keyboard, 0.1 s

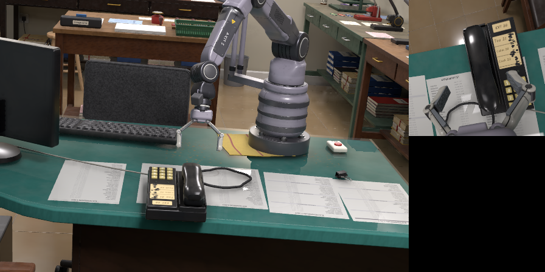R 33 566 1651, 0 92 -40, -100 -3 -8, 92. Camera 1474, 3 30 95, 100 -8 0

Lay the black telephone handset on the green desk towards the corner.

> a3 f2 w2 e1
